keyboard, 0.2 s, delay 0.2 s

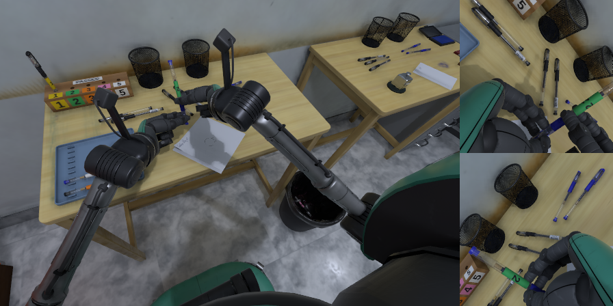R -87 347 383, -88 43 23, 42 43 80, 5, tips 14 37 124, 23 56 125, 5 57 125, -10 41 57, -21 40 52. L -87 384 355, 72 24 65, 65 -53 -54, 5, tips 16 -37 124, 24 -57 125, 7 -56 125, -10 -42 56, -22 -42 51. Base. Head -24 46. Camera 1228, 6 83 56, 100 -8 0

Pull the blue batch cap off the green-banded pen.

R> a3 r8 w6 x5 ring -1 1 -1 L> d1 f5 s4 x5
